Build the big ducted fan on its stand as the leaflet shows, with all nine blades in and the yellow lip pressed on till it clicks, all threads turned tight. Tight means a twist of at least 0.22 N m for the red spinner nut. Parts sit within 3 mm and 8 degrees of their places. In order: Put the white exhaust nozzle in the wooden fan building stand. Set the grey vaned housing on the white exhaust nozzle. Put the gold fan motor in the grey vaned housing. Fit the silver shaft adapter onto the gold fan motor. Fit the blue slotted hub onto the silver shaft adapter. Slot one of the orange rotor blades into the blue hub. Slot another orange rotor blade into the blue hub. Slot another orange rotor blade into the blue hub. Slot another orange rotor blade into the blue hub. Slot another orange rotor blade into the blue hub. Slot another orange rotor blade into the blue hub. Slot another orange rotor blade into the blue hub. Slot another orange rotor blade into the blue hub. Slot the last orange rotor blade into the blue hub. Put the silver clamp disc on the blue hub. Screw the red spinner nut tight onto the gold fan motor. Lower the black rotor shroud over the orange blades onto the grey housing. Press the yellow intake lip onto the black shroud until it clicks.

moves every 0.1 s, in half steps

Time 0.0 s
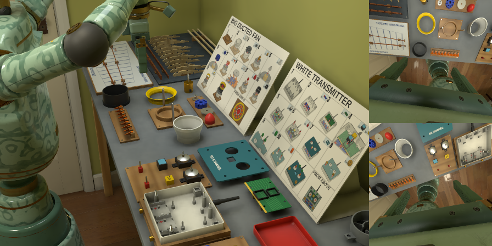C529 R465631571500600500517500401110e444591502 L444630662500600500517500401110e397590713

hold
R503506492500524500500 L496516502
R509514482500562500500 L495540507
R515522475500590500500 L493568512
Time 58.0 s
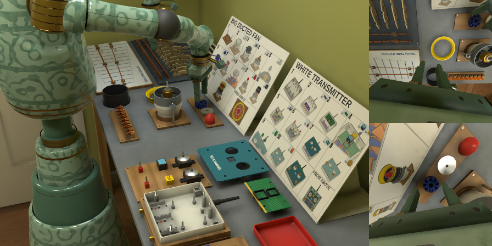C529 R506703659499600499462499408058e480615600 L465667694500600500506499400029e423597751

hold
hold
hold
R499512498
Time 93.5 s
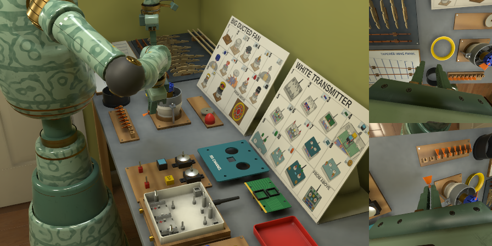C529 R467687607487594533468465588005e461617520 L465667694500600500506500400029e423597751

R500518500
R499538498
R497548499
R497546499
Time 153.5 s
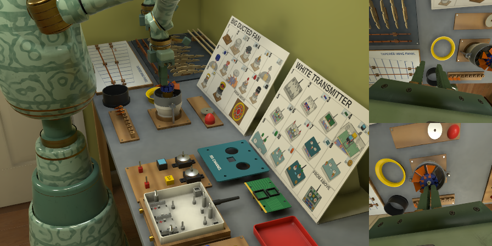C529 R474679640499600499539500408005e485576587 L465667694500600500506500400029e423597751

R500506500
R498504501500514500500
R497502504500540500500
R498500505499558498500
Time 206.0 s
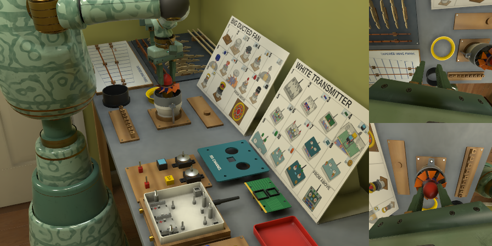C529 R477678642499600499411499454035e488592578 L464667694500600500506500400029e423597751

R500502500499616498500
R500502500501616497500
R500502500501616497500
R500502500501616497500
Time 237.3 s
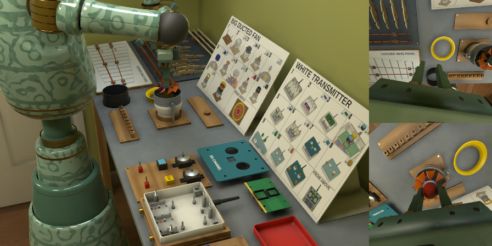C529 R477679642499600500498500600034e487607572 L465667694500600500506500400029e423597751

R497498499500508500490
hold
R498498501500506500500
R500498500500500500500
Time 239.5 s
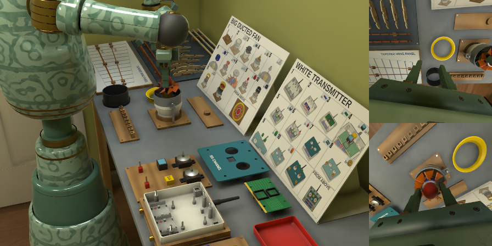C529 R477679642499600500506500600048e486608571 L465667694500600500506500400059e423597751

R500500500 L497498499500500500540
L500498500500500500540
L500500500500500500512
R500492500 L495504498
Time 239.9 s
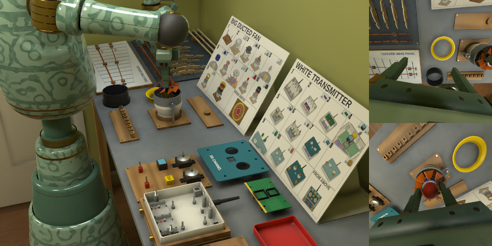C529 R477679642499600500506500600048e486608571 L465667694500600500506500400110e423597751

R500466500 L480516490
R499446498500496500500 L462530481
R501442493500486500500 L443546474
R505454482500468500500 L432556471
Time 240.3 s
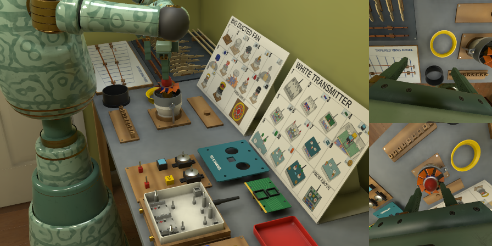C529 R477670641499600500502500600048e487602570 L457674691500600500506500400110e422600751

R511472468500438500500 L428560466
R516488455500412500500 L428558466
R518496449500398500500 L428558466
R517498447501394502500 L428558466
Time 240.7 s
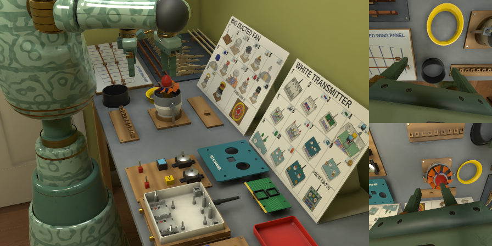C529 R481667633500600500446500584048e487595562 L442686683500600500506500400110e422610749

R517498447501392502500 L429558468
R519498447500394500500 L437552471
R519498447500392500500 L454538478
R519498447500392500500 L471522485
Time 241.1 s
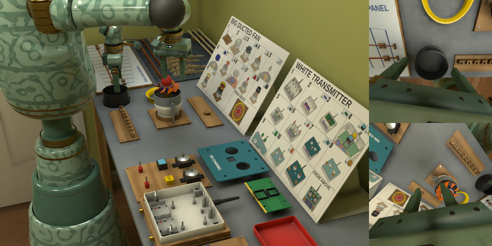C529 R485666621499600500402499521048e485589552 L429697677500600500506500400110e421620746

R519498447500392500500 L486510494
R519498447500394500500
R518500449500394500500
R517500447500392500500
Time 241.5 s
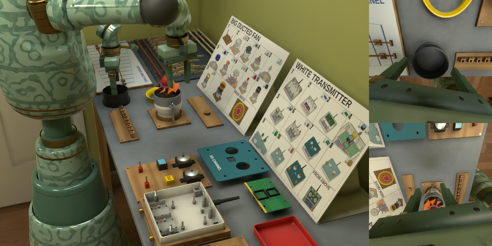C529 R489666610500600501416500446048e481584543 L428698676500600499506499400110e421622745

R519498447498392501500
R519498447498394501500
R519498447500394500500
R518498449500396500500e476500460
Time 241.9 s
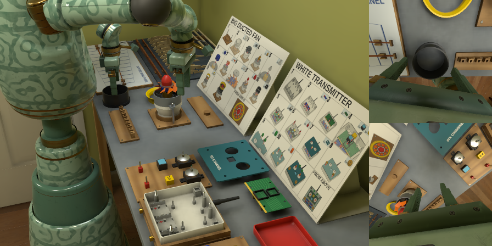C529 R493666599500600500480500402048e476581535 L428698676500600499506499400110e421622745

R514500455500408500500e479510466
R511500463500428500500e482512473
R506498481498462501500e493510486
R502498495e498504496
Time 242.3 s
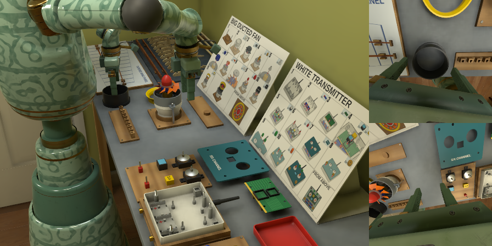C529 R496666591499600500531501405048e472583528 L428698676500600499506499400110e421621745

R498500501500498500500e500496500
R498502501
hold
L499504498500502500500
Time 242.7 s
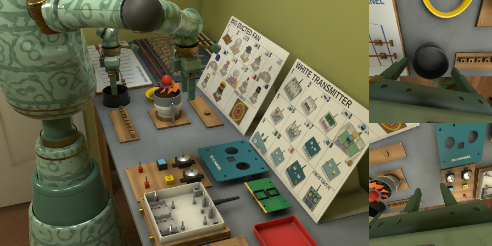C529 R496666591499600500532501405048e473583529 L428698676500600499506499400110e421621745

L496518497500508500500
L496528497501510502500
L499528498501508502500
L500522500
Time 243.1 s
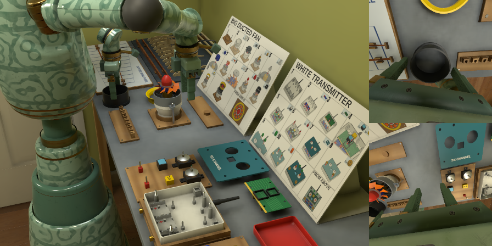C529 R496666591499600500532501405048e473583529 L427703676499600500501500400110e421624744

hold
hold
hold
hold
L499500498500500500480
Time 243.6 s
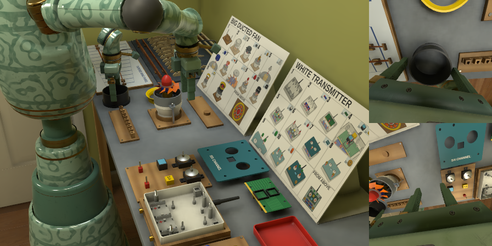C529 R496666591499600500532501405048e473583529 L427705676499600500500500400110e421625744

hold
hold
hold
L500498500
L504482498500500500493
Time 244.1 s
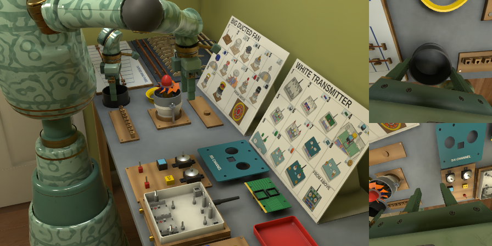C529 R496666591499600500532501405048e473583529 L427705676499600500500500400095e421625743

L508456494
L523436484
L541426471
L556422460
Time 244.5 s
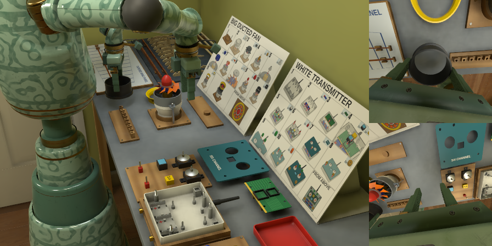C529 R496666592499600500532501405048e473583529 L432693673499600500500500400095e427618742

L562424454
L564424453
L564426453
L567426454
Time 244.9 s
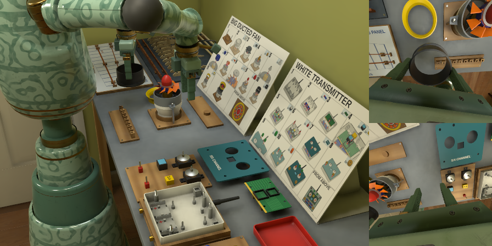C529 R496666591499600500532501405048e473583529 L446677663499600500500500400095e438605733

L567426454
L568430452
L569438451e527468447
L573456449
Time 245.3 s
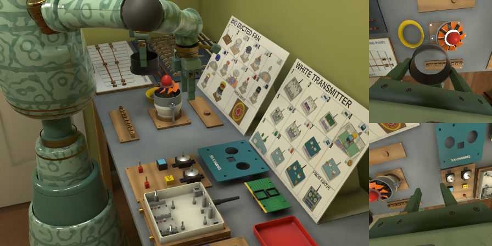C529 R496666591499600500532501405048e473583529 L461662653499600500500500400095e445595722

L574478446
L566496452
L553508463
L535526476
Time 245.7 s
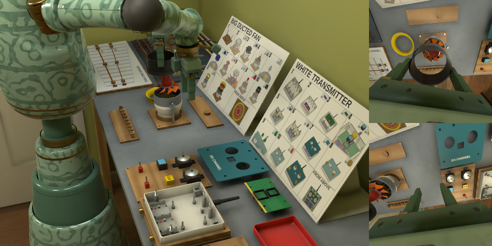C529 R496666591499600500532501405048e473583529 L476660643498600500500500400095e450595709

L517544489
L505550497
L500546500
L500530500
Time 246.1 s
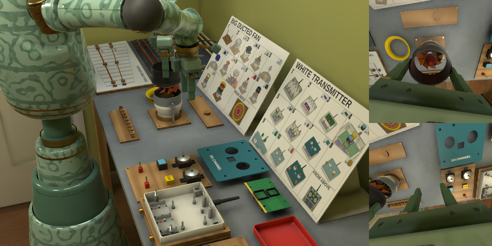C529 R496666591499600500532501405048e473583529 L478669642499600500500500400095e450602706

hold
L498502501
hold
hold
hold
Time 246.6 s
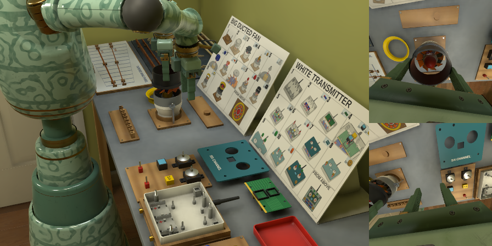C529 R496666591499600500532501405048e473583529 L478671642499600500500500400095e450603706

L498502501500494500500
L499506503500484500500
L501510502500484500500
L500510500
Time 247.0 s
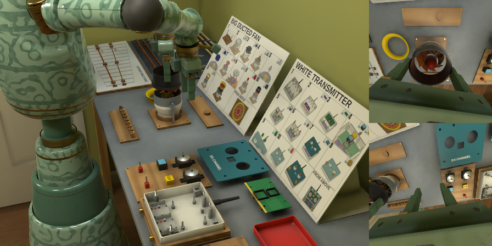C529 R496666591499600500532501405048e473583529 L478673642499600500508500400095e450603706

L499510498
L500510500
L498510501
L498510501
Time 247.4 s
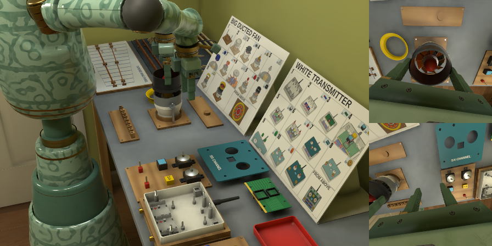C529 R496666591499600500532501405048e473583529 L478675642499600500509500400095e450605706

L500510500
L500510500
L498510501
L497510499
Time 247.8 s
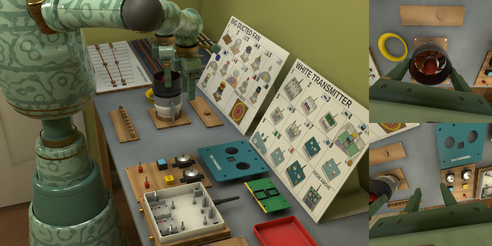C529 R496666591499600500532501405048e473583529 L478678642499600500509500400095e449606706

L499510498
L500510500
L498510501
L498510501
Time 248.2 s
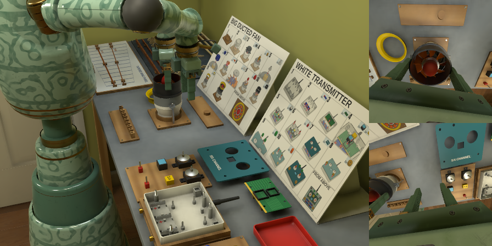C529 R496666591499600500532501405048e473583529 L478680642499600500509500400095e449608705

L500510500
L499510498
L500506500
L500502500
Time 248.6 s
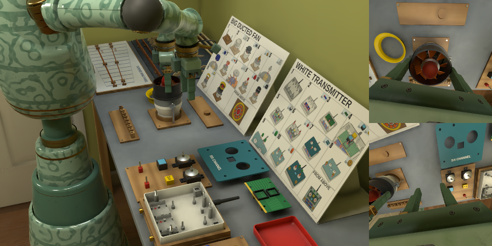C529 R496666591499600500532501405048e473583529 L478682642499600500509500400095e449609705

L500498500
hold
hold
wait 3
L498500501500500500513
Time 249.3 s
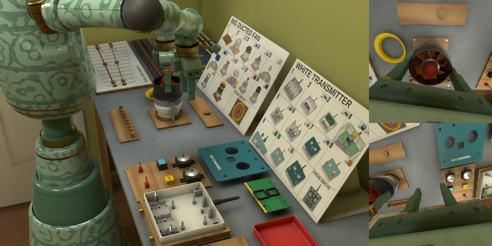C529 R496666591499600500532501405048e473583529 L478682642499600500509500400098e449609705

hold
hold
hold
L500492500
L500470500
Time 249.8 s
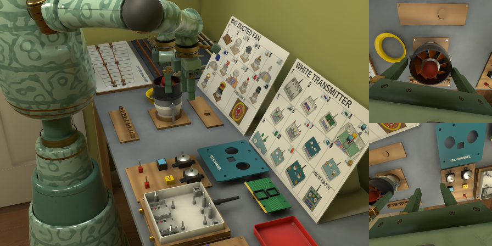C529 R496666591499600500532501405048e473583529 L478681642499600500509500400108e449609705

L498448501
L497438504
L497444512
L495464527
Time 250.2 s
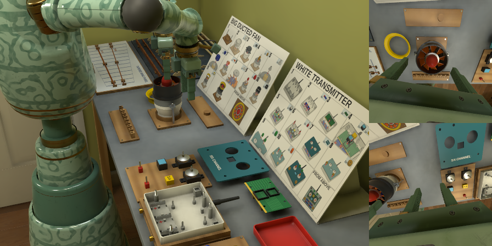C529 R496666591499600500532501405048e473583529 L478669644499600500509500400108e450601708

L490482549
L486494576
L481502594500500500500
L480514596
